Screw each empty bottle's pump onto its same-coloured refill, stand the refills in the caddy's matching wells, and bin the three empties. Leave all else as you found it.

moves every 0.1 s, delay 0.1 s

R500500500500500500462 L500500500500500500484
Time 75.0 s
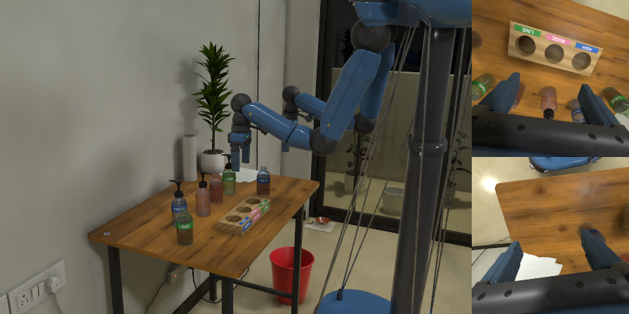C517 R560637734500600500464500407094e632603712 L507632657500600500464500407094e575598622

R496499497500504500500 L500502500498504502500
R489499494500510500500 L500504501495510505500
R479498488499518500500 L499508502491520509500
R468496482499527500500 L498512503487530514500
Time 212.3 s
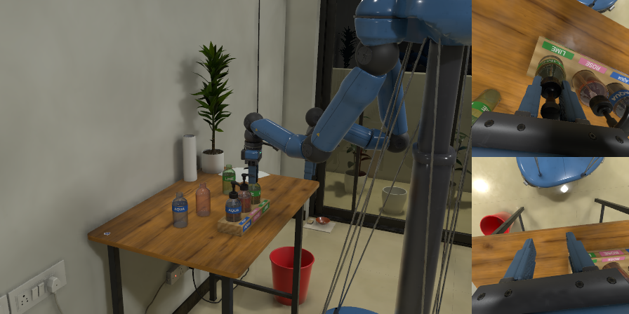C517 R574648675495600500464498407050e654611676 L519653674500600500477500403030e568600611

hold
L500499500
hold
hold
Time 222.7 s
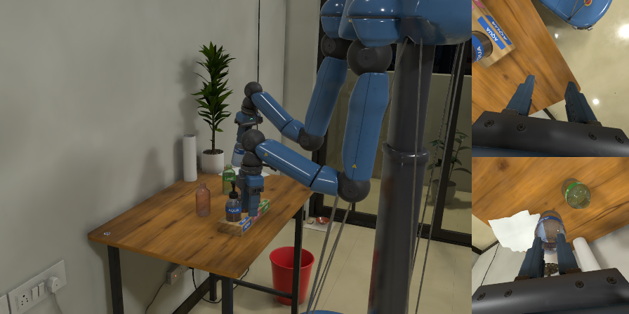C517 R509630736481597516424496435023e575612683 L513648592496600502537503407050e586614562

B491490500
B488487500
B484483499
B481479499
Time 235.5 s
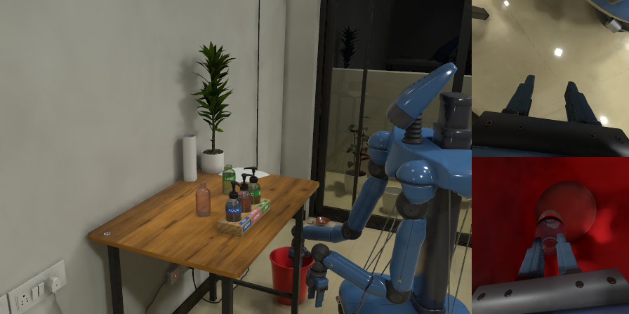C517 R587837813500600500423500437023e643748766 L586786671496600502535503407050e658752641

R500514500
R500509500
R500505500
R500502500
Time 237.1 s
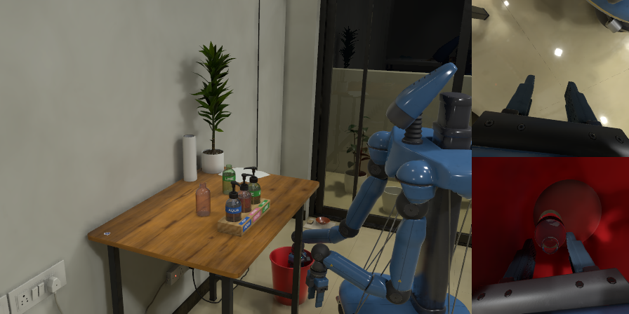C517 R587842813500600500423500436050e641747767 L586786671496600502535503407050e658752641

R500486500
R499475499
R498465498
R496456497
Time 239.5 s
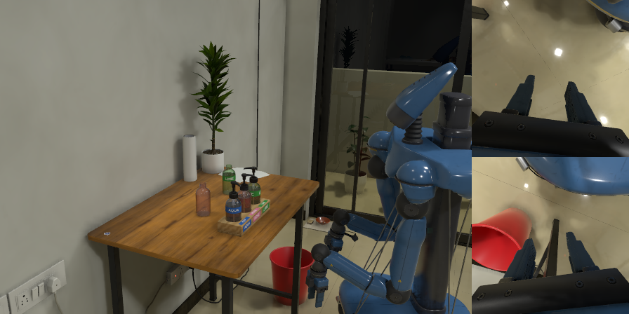C517 R612776738484598506515508401050e693748755 L586786671496600502535503407050e658752641

R472481450489487505500
R478483461492490504500
R485488474494494503500
R492494486
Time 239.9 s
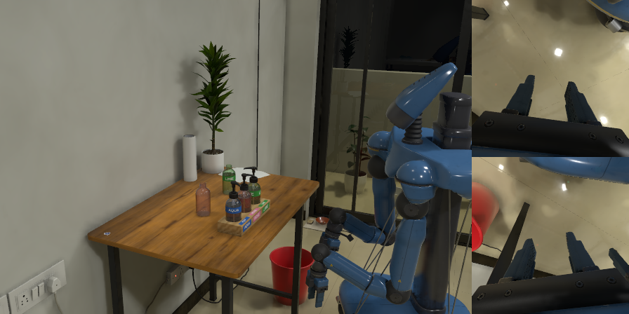C517 R603769721478597491529498404050e680751753 L586786671496600502535503407050e658752641

hold
hold
hold
R500498500 L500499500
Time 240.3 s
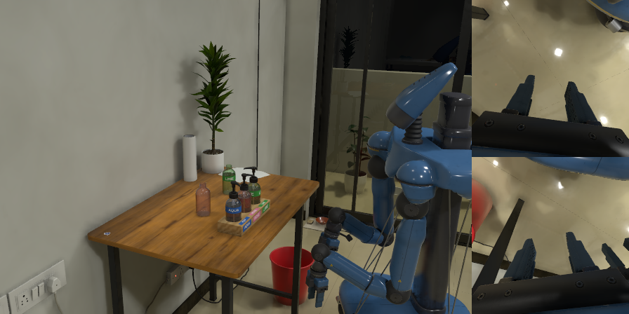C517 R602769720478597490529497404050e679751753 L586786671496600502535503407050e658752641

R500495500e500496500 L500496500e500496500
R499491500e500490500 L500491500e500490500
R500486500e501485500 L500486500e500485500
R500482500e501482500 L500482500e500482500
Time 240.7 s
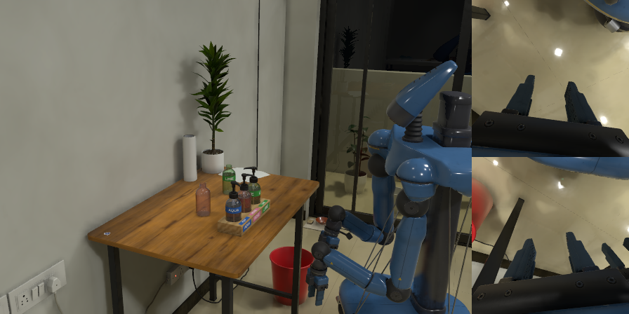C517 R602765720478597490529497404050e679747753 L586783671496600502535503407050e658748641

R500478500500499500500e499480500 L500478500e500480500
R500474500e497480499 L500474500e499479501
R500475500e498480499 L500475500e499479501
R500478500e499480500 L500477500e499480500
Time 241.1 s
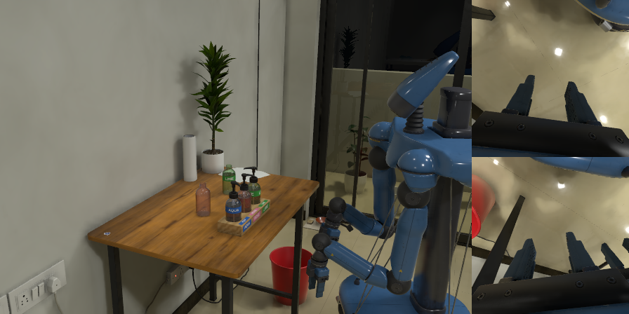C517 R602755720478597490530497405050e678741753 L586773671496600502535503407050e658742641

R500481500e501480500 L500480500e500480500
R500480500e501480500 L500481500e501480500
R500479500e500480500 L500480500e500480500
R500480500e500480500 L500480500e500480500
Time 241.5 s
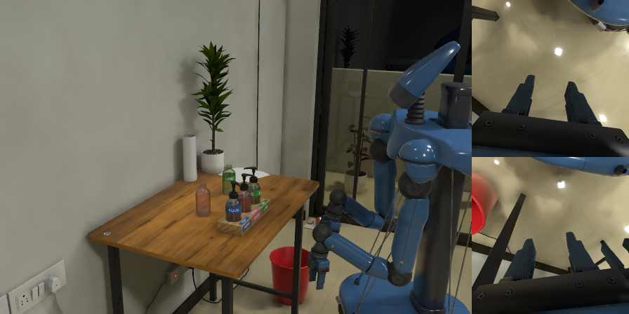C517 R602746720478597490530497405050e678732753 L586764671496600502535503407050e658733641

R500480500e500480500 L500480500e500480500
R500480500e501480501 L500480500e501480500
R500479500e500480500 L500479500e500480500
R500480500e501480500 L500480500e500480500
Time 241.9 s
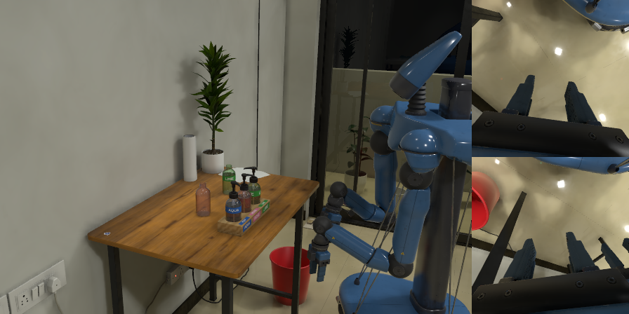C517 R602737720478597490530497405050e678723752 L586755671496600502535503407050e658724641

R500480500e500480500 L500480500e500480500
R500481500e501480501 L500481500e501480500
R500480500e501480501 L500480500e500480500
R500480500e500480500 L501479500e500480500
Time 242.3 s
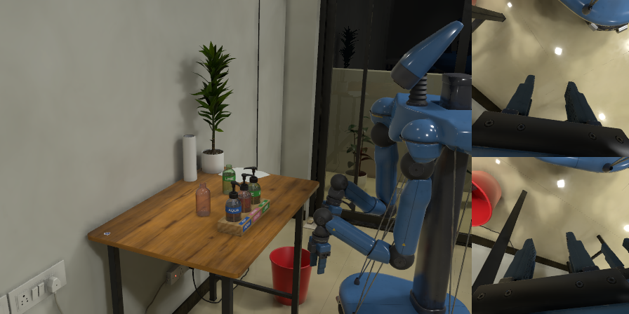C517 R602727720478597490530497405050e678712753 L586745671496600502535503407050e658713641

R500480500e500480500 L500480500e500480500
R500479500e500480500 L500479500e500480500
R500480500e501480501 L500480500e500480500
R500480500e501480500 L500480500e500480500
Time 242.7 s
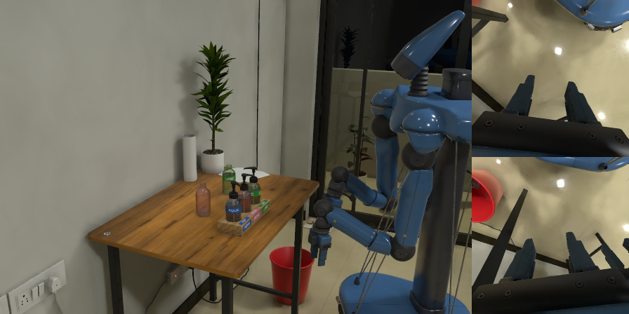C517 R602719720478597490530497405050e678705752 L586737671496600502535503407050e658706641

R500480500e501480500 L500480500e500480500
R500480500e500480500 L500480500e500480500
R500481499e501480501 L500482500e501480500
R500485500e504479502 L500485500e502480499
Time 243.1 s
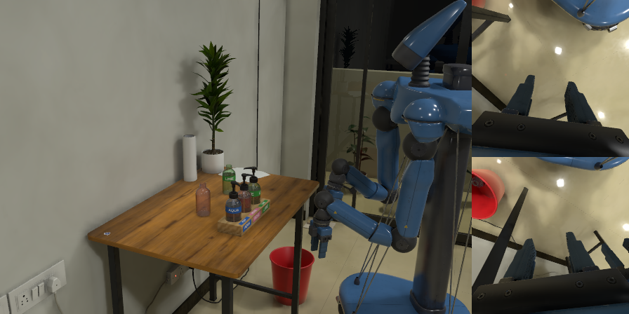C517 R602711720478597490530497405050e678696753 L586729671496600502535503407050e658697641

R500490500e504484502 L500490500e502485499
R501495500e502493501 L501495500e501493500
hold
hold
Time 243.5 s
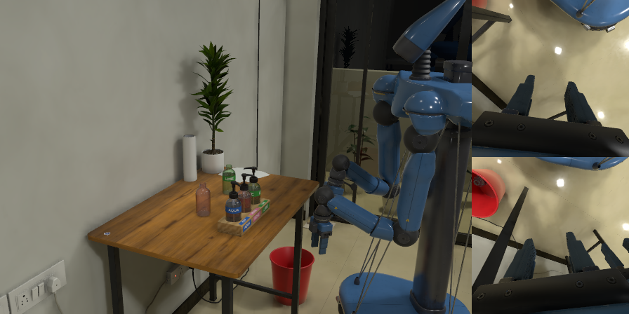C517 R602707720478597490530497405050e679689753 L586725671496600502535503407050e659691641

hold
hold
R500498500 L500498500
R500495500e500495500 L500495500e500495500
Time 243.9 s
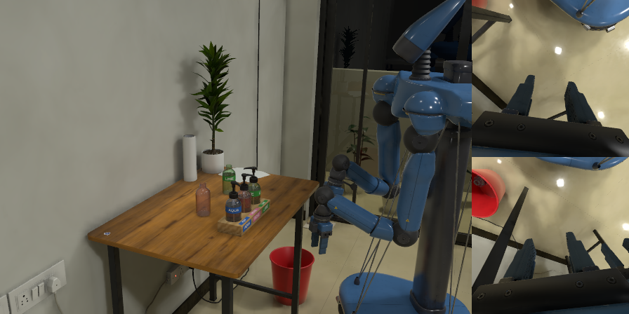C517 R602707720478597490530497405050e679690753 L586725671496600502535503407050e659691641

R500490500e500489500 L500490500e500489500
R500485500e500484500 L500485500e500485500
R500481500e500482500 L500481500e500482500
R500477500e499480500 L500477500e499480500
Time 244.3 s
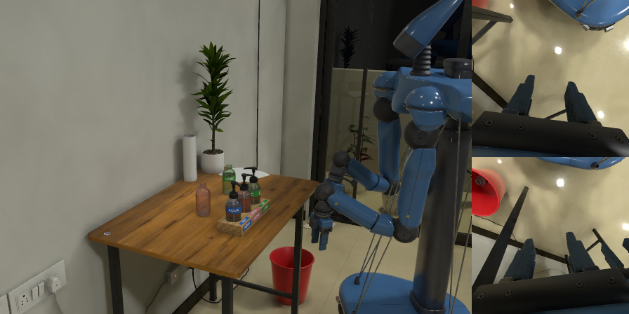C517 R602702720478597490530497405050e679686753 L586720671496600502535503407050e659687641

R500474500e497480499 L500474500e498479501
R500475500e497480499 L500475500e499479501
R500478500e499480500 L500479500e500480500
R500480500e500480500 L500480500e500480500
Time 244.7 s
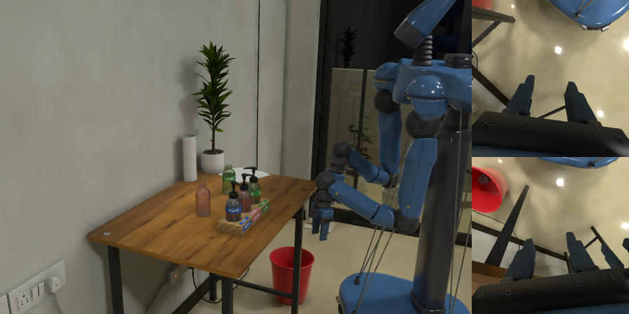C517 R602690720478597490530497405050e678675753 L586708671496600502535503407050e658676641

R500480500e500480500 L500479500e500480500
R500480500e501480500 L500480500e500480500
R500480500e500480500 L500480500e500480500
R500480500e501480500 L500480500e500480500
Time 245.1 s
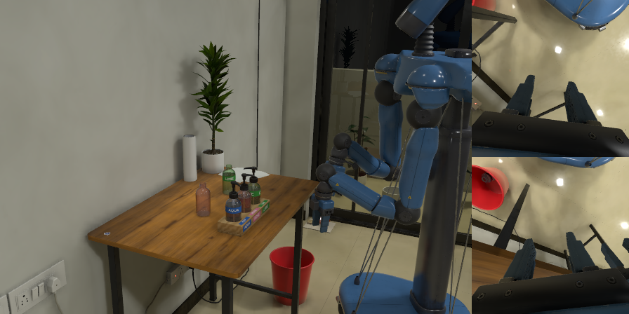C517 R602682720478597490530497405050e678668752 L586700671496600502535503407050e658669641

R500479500e500480500 L500479500e500480500
R500480500e501480500 L500480500e500480500
R500480500e500480500 L500479500e500480500
R500480500e501480500 L500480500e500480500
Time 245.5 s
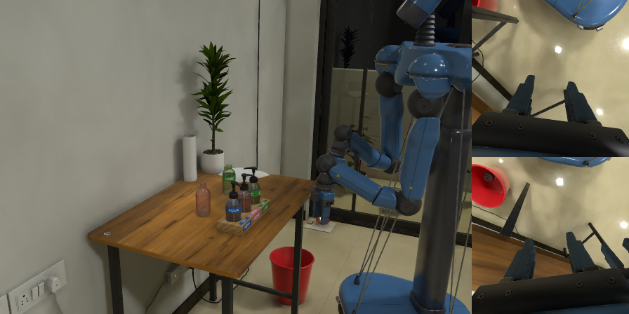C517 R602673720478597490530497405050e678659752 L586691671496600502535503407050e658660641

R500479500e500480500 L500480500e500480500
R500481500e501480501 L500481500e501480500
R500481500e501479501 L500480500e501480500
R500479500e500479500 L501479500e500479500
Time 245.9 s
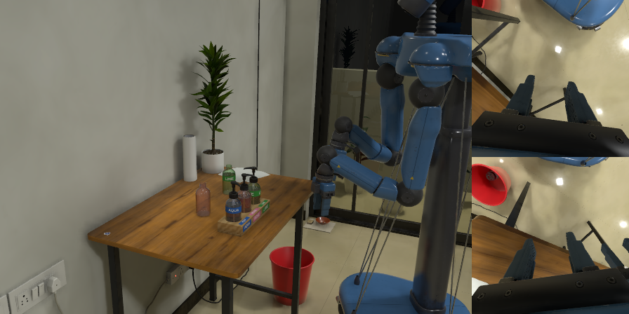C517 R602665720478597490530497405050e678650753 L586682671496600502535503407050e658651641

R500477500e500479500 L501478500e500479500
R500478500e500479500 L500479500e500479500
R500479500e501479500 L500479500e500479500
R500479500e501479501 L500479500e500479500
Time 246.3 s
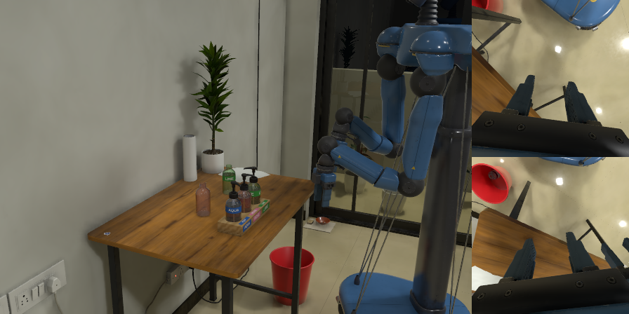C517 R602654720478597490530497405050e678638752 L586672671496600502535503407050e658639641

R501480500e501479501 L500480500e500479500
R501483500e502479501 L500483500e501480500
R500487500e504480502 L500486500e502481499
R500491500e502487501 L500491500e501487499
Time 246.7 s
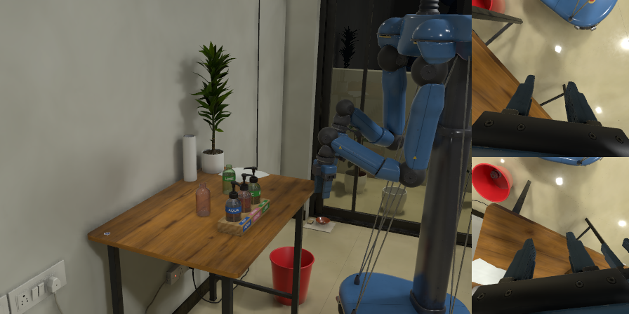C517 R602647720478597490530497405050e679629753 L586664671496600502535503407050e658630641

hold
hold
hold
B504503498
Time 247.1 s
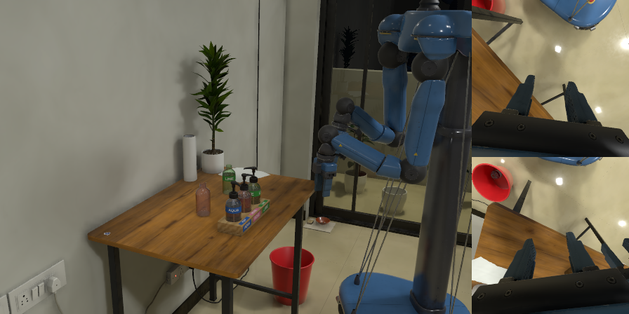C517 R602646720478597490530497405050e679628753 L586664671496600502535503407050e659629641

B512508493
B521513488
B528517484
B533521481
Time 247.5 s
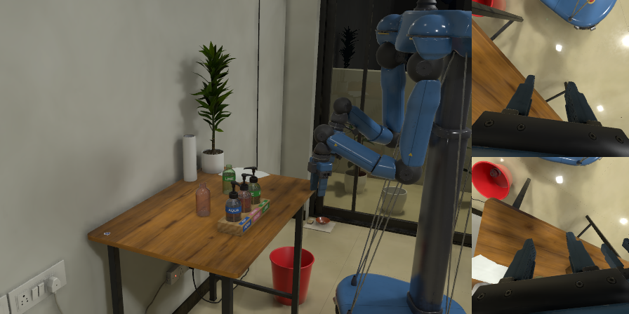C517 R597645719477597490528497404050e675628750 L580663670495600502533503406050e653629638

B536522480
B535522480
B532520481
B527517484
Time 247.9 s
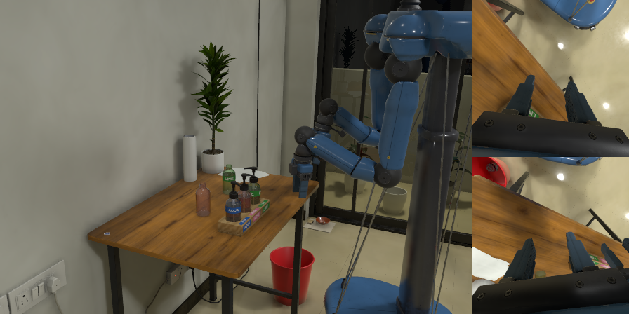C517 R580646714477597492521497402050e660628740 L560664667496600502527503404050e629629630

B520512489
B511507494
hold
hold
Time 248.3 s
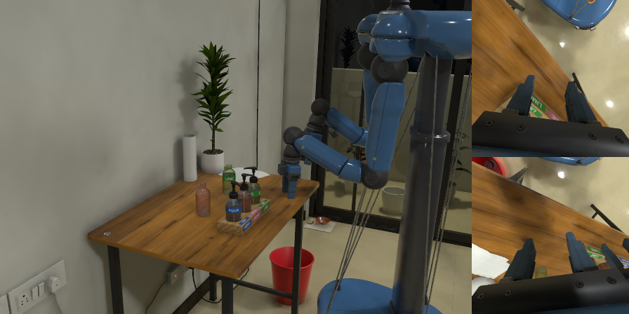C517 R575646713477597493519497402050e656628737 L553664667496600502524503403050e622629628

hold
L501499500
R498500499
hold
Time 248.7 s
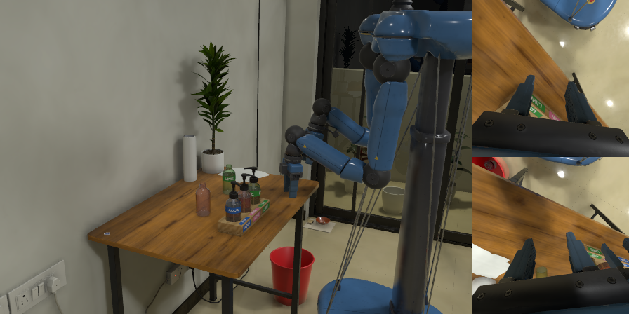C517 R576646713477597492519497402050e656628737 L554663667496600502524503403050e623629628

hold
hold
hold
R494501503500501500500 L495495509501502501500
